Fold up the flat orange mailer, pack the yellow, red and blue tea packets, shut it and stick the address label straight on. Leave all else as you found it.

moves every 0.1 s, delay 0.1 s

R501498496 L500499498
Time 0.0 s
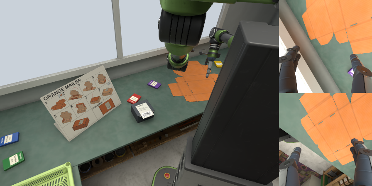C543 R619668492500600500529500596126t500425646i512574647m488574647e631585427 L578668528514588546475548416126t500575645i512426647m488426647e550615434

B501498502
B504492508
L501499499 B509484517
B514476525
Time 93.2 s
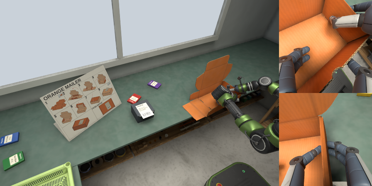C543 R669712488464570562589505546009t500485644i512511644m488512644e746665386 L655712458529580552595482475083t500551645i512451647m488452645e643664351

R501503499509500500500
R501505499511500500500t500523488i500485493m500484493
R500508498512500500500t500523488i500484493m500483493
R500512498513500500500
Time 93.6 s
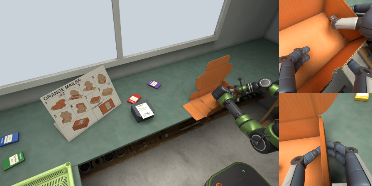C543 R670712488465565567589501545003t500488643i512509644m488510644e747664385 L655712458529580552595482475083t500551645i512451647m488451645e643664351

R500514499512500500500t500524487i500484493m500483493
R500515499510499501500t500525486i500483492m500483492
hold
hold
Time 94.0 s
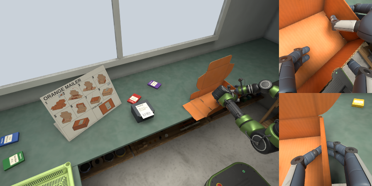C543 R670711488467561572589495545003t500488643i512508644m488508643e748664384 L655712458529580552595483474083t500551645i512451647m488451645e643664351

hold
hold
R498513500502501505500t500519490i500487494m500488495
R498510500498501504500t500507497i500495498m500496498
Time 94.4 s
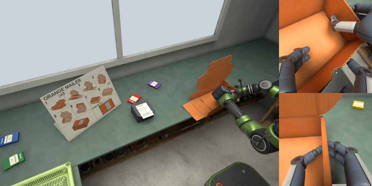C543 R670711488467561572588492547003t500488643i512508644m488508643e748664384 L655711458529580553595483474083t500551645i512451647m488451645e643664351

R497507500496501504500t500499500i500501500m500501500
R497503499496500503500t500499500i500502500m500502500
R498499499496500502500
R498496499495500501500t500501500i500501501m500502502
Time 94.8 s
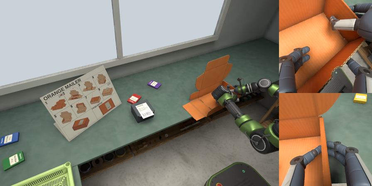C543 R670712488468567567589497545007t500486644i512510644m488510644e747665385 L655712458529580552595482475082t500551645i512451647m488452645e643664351

R499496499t500513495i500492498m500492498
Rt500523488i500483493m500483493
R500498500500500501500t500525486i500479490m500479489
Ri500479490m500478489
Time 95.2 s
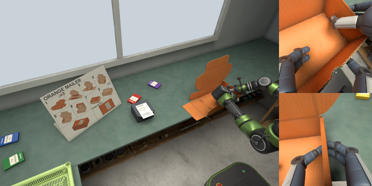C543 R670712488468570564589500546004t500490643i512510645m488511645e746665386 L655712458529580552595482475082t500551645i512451647m488452645e643664351

Rt500521488
hold
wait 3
R500498499499500501500
R500498499499500502500
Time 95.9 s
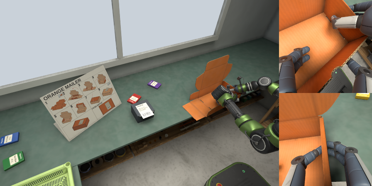C543 R670712488467569564589500546003t500490642i512510645m488510645e746665386 L655712458529580552595482475082t500551645i512451647m488452645e643664351

R500497500499500502500
R500497500499500502500
R500497500499500502500
R501497500499500503500
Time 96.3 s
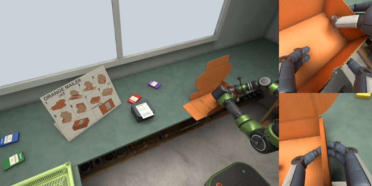C543 R670712488466570563589502545003t500490642i512509645m488510645e746665386 L655712458529580552595482475082t500551645i512451647m488452645e643664351

hold
R501500499503500502500
R500504499507500501500
R500507498510500500500
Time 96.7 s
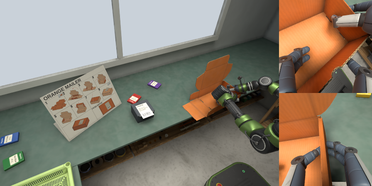C543 R670711488464569563589504545003t500489642i512509645m488510645e746665386 L655712459529580552595482475082t500551645i512451647m488452645e643664351

R501509498511500499500
R501512498512500499500t500521489i500480489m500478488
R501516498512500499500
R501517498511500500500t500523487i500481491m500482492
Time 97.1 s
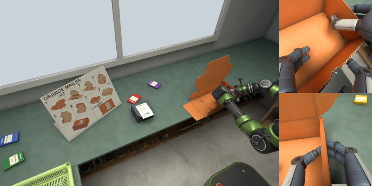C543 R670711488465563570589499546003t500489643i512509645m488509644e748664384 L655712458529580552595482475082t500550645i512451647m488451645e643664351

hold
hold
hold
hold
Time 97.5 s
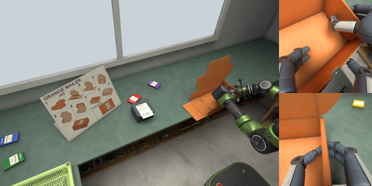C543 R670711488466560572588494546003t500488643i512509645m488508644e748664384 L655711458529580553595482474082t500551645i512451647m488451645e643664351

R500514499501501505500t500519490i500486493m500487494
R500510500497501505500t500507497i500495498m500496498
R500506500495501505500t500499500i500501500m500501500
R500501499495500504500t500498500i500502500m500502500
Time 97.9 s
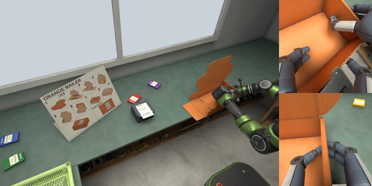C543 R670712488467563570589496546004t500487643i512509645m488508644e748665384 L655712458529580552595482475082t500550645i512451647m488451645e643664351

R500496499495500503500t500497500i500503500m500503500
R501491499493500502500t500497500i500504500m500503500
R504479495489500502500t500486501i500516501m500516501
R507469490486499501500t500482502i500520501m500520502
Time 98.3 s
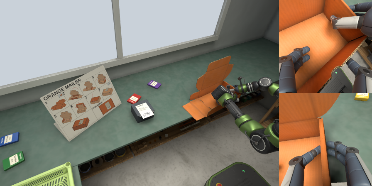C543 R670711488465568565589502546011t500484643i512512645m488512644e747665386 L655712459529580552595482475082t500550645i512451647m488452645e643664351

R509462487484499501500i500517501
R512460490483499501500t500503501i500498501m500498501
R524466509482499500500t500504501i500496501m500496501
R537473532481500499500t500505500
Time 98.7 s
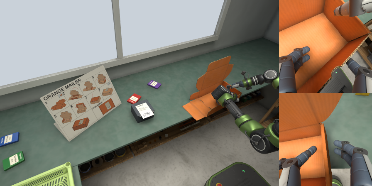C543 R672700485464577552588511545043t500469645i512529646m488529646e746665387 L655712459529580552595482475082t500550645i512451647m488452645e643664351

R543478553480500498500t500505500i500496500m500496500
R543480565478500498500t500508498i500494498m500494498
R538479572476500498500t500503500i500497500m500497500
R532477575475500497500t500506498i500494498m500494498
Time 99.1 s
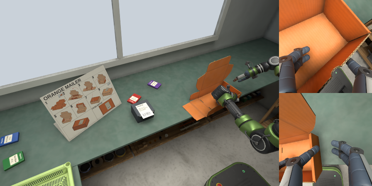C543 R684692498464587534588520543028t500477645i512522647m488522646e741663405 L655712458529580552595482475082t500550645i512451647m488452645e643664351

R522475575475500497500t500499501i500501501m500501501
R513474572475500498500
R496475560476500498500
R478477544477500498500i500501500
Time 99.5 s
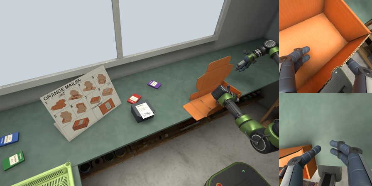C543 R692685522466594508589529536024t500479645i512520647m488520646e738649439 L655712459529580552595482475082t500550645i512451647m488452645e643664351

R461481523477500498500
R448488497475500498500
R443495475474501499500
R447500462475501499500
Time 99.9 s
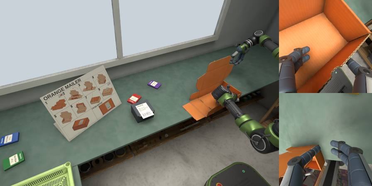C543 R683679532468593481589536527026t500478646i512521647m488521647e732626462 L655712459529581552595482475082t500550645i512451647m488451645e643664350

R457503462479501499500
R470503471485500500500
R481502480490500500500
R489501488494500500500
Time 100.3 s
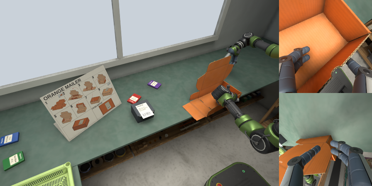C543 R667679520469586459590541517026t500478646i512521647m488521647e724620465 L655712459529580552595482475082t500550645i512451647m488452645e643664350

R495501489496501501500
R503500484497503503500
R512499478497506506500
R519500472497509510500
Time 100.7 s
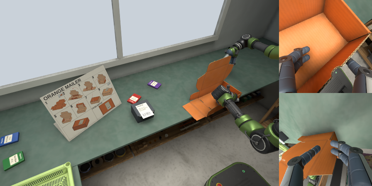C543 R665679516468583454590542513026t500478646i512521647m488521647e723622463 L655712459529580552595482475082t500550645i512451647m488452645e643664350

R521501472496510511500
R516501480497508509500
hold
R503500496
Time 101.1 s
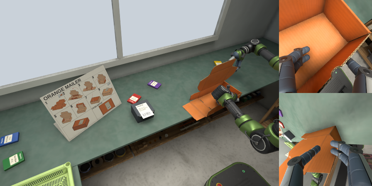C543 R670679508455577456586552503025t500478646i512521647m488520647e731640450 L655712458529580552595482475082t500550645i512451647m488451645e643664350

hold
hold
R507504489499503504500m500502500
R513508479498507508500
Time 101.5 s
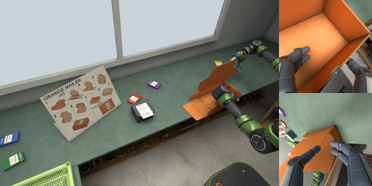C543 R671679507453576456585553501025t500478646i512521647m488520646e732641448 L655712459529580552595482475082t500550645i512451647m488452645e643664350

R514512471497510513500
R510513468497512515500
R500513468496513517500m500504501
R490512471496514518500m500505502
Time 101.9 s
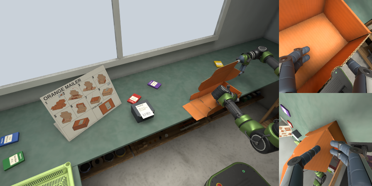C543 R675682500440569459578563492025t500478646i512521647m488519645e737650437 L655712458529580552595482475082t500550645i512451647m488452645e643664350

R482510477495514519500
R476509482494514519500m500501500
R472507490494514520500t500497501m500499500
R470505496495514520500
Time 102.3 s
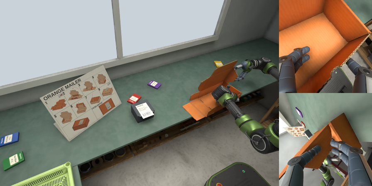C543 R670685493422553466561576478025t500480645i512521647m488523647e739657423 L655712458529581552595482475082t500550645i512451647m488451645e643664351

R470501503495514520500m500499500
R470497507494514519500t500496501
R473494511493514519500t500496501
R475492514493513518500t500496501
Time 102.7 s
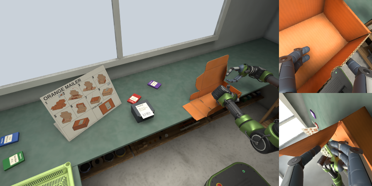C543 R661685493408532477538585465025t500479645i512521647m488522647e738659419 L655712458529580552595482475082t500550645i512451647m488451645e643664351

R479493517495510514500t500496501
R483495518497507509500
R489497513
R495499506
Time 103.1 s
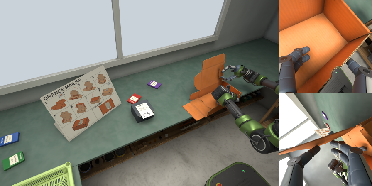C543 R653682498402514486519588456027t500477646i512521647m488522647e735658421 L655712458529580552595482475082t500550645i512451647m488451645e643664351

R504501495501499497500t500501500
R511504486503496494500t500502500i500498500
R517506482505493490500i500498500
R520508483505490486500t500502499
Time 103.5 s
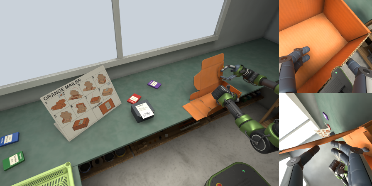C543 R654682498402515486520588456029t500476646i512522647m488522647e735658421 L655712459529580552595482475082t500550645i512451647m488452645e643664351

R522507486506489484500
R524506489505488482500
R525503492505488482500
R526500496504487482500
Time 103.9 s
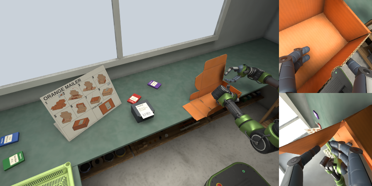C543 R661685493408532477539586465026t500478645i512521647m488522647e738659419 L655712459529580552595482475082t500550645i512451647m488452645e643664351

R525497501505487482500
R525496507505488482500
R527494513505489484500
R527495516503491487500
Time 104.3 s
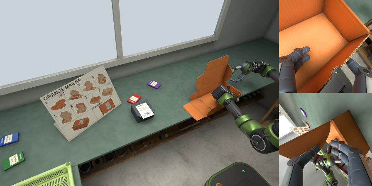C543 R669685492420551467559577477026t500478645i512521647m488522647e739658422 L655712459529580552595482475082t500550645i512451647m488452645e643664351

R521496513502494492500
hold
R504499503
hold
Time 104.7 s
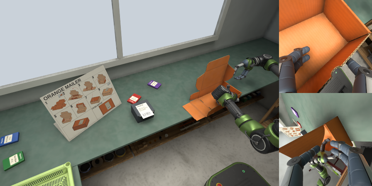C543 R677684496429560463569571484026t500478645i512521647m488522647e740655429 L655712459529581552595482475082t500550645i512451647m488452645e643664351

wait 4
R500499499
hold
hold
R500500499
hold
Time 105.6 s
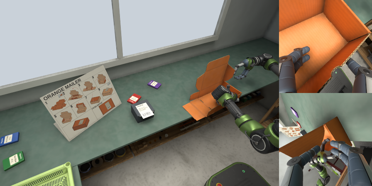C543 R677684497430561463569571485026t500478645i512521647m488522647e740655429 L655712459529580552595482475082t500550645i512451647m488452645e643664351

hold
R513483488502499497500t500491501i500509500m500508500 L502498496
R526466476505499494500t500483501i500517500m500516500 L501485495498499495500t500497500i500501500m500501502
R535453464507498492500t500476500i500524500m500523500 L496468487503496491500t500486500i500510500m500509502
R535450456509497490500t500477500i500523500m500522500 L489453480509492487500t500473496i500521498m500521499
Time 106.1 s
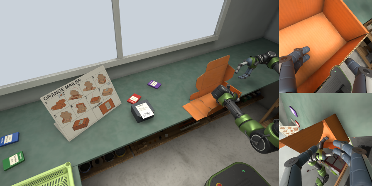C543 R682678493432565465572568487047t500467646i512531647m488532647e741657426 L655710458530581551595480476080t500548645i512452647m488451646e643664350

R525454448510496489500 L475448475511491487500t500465492i500528496m500529496
R514465451510497489500m500508499 L470455479509492489500t500503501i500501500m500501500
R505481467 L476471488t500517503i500490501m500490501
Li500486502
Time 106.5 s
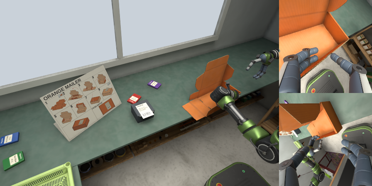C543 R690665478442576471580560497084t500448646i512550647m488550647e744661414 L648694451535570562593469482040t500527644i512470646m488470646e646665341

R500498495
hold
hold
hold
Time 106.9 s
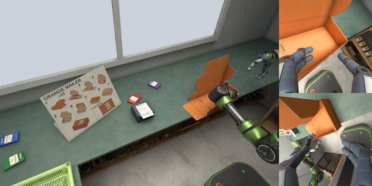C543 R690664476443577471581559498085t500448646i512550647m488551646e744662411 L646692451536569563593468482065t500542645i512460647m488460646e646665341

R500496493501499499500 L496496496501500500500
R498496488503499498500 L490492495502499499500
R483505478507497494500 L472483493503498497500
R466517470512496490500 L454475493504497496500
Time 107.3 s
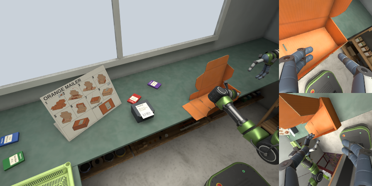C543 R690663474445579472582558500085t500448646i512550647m488551646e743662410 L644691450536568564593468483065t500542645i512460647m488460646e646665340

R452530470516494487500 L439472494505496495500
R445539476519494486500 L432475497505496495500
R444546484521493486500 L428482502505496495500
R446551490523492486500 L427490507504497496500
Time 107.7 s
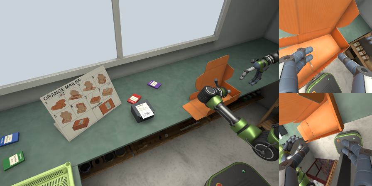C543 R675673465458589484589544514086t500448646i512550647m488551646e741663402 L625682449537563569592463484065t500542645i512460647m488460646e642664345

R448554496525491486500 L429501513504497496500
R452556501526491487500 L434512519504497497500
R458558507528490487500 L445527526504497497500
R467559513528489488500 L458539531503497497500
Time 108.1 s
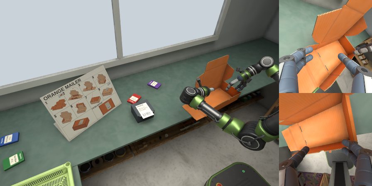C543 R658691465474596506592523532086t500448646i512550647m488551646e738664399 L602683454538557573590459485065t500542645i512460647m488459646e630662355

R482557522529488489500 L476546531502497497500
R497552528528489491500 L491545528502497498500
R504541522520492494500 L500536521
R506529513512495497500 L503524514501498500500
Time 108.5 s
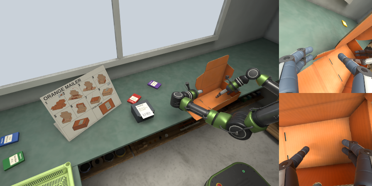C543 R652710472483593533588499547086t500448646i512550647m488551646e736663399 L593698464538553576589456486065t500542645i512460647m488459646e619657365

R504521505505498499500 L503515508
R502516501 L503508505
R502513500 L507505505500501499500
L512502508500502498500
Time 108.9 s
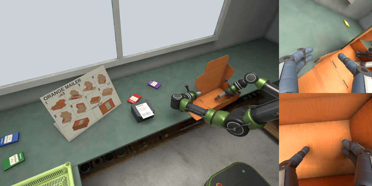C543 R653715474482590539587495550086t500448646i512550647m488551646e736663398 L594703466537553577589456487065t500542645i512460647m488459646e617655369

L516501510500504497500
L517500509499503497500
Rm500499501 L516498499498498496500
L515497488495492494500
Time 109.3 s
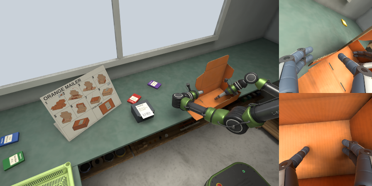C543 R653715475482590539586496550085t500448645i512550647m488551646e736663398 L599703469541552575587454484065t500542645i512460647m488459646e616654371

L516496481493486493500
Rm500499502 L518496479492483491500
L522496482492482488500
L526495486491483486500
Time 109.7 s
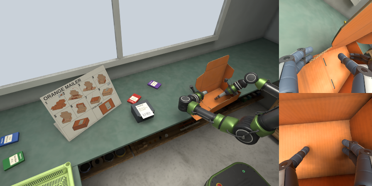C543 R653715474482590539586495550085t500448645i512550647m488551646e736664398 L604702464534555577584446501066t500542645i512460647m488459646e626660362

L530496492491485484500
L533497497491486483500
L536501502491488483500m500502500
L537504506491490484500
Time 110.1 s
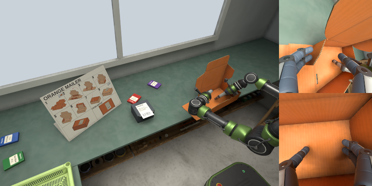C543 R653715474482590539587495550085t500448645i512550647m488551647e736663398 L613701461530557576571433521066t500542645i512460647m488457647e637663351

Rm500499501 L537508511492492486500
L534509516494493487500m500503500
L528509522497492486500
L521508528499491485500
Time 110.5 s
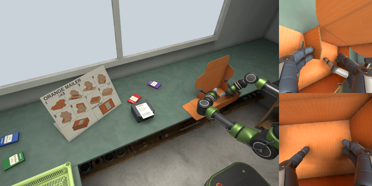C543 R653715474482590540587495550085t500448645i512550647m488551647e736663398 L625703465533558574557425534066t500542645i512459647m488459647e642664347

L511507532499489484500m500499500
L503505533499489485500m500499500
L499503524499492490500
L498501514
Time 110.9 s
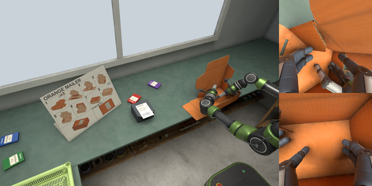C543 R653715474482590540587495550085t500448645i512550647m488551647e736663398 L629705475534554577539417540066t500542645i512459647m488460647e641664351

hold
hold
hold
Rm500498501 L501500499
L502501490500504504500
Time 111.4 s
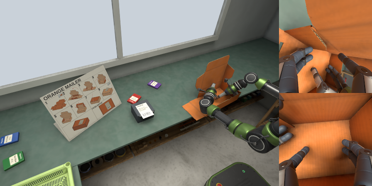C543 R653715474482590540587495550085t500448645i512550647m488551647e736663398 L628705477533553578536416541066t500542645i512459647m488460647e640663353

L503501479501507509500
L498501471501510514500
L492501468501510515500
L484500473501509514500
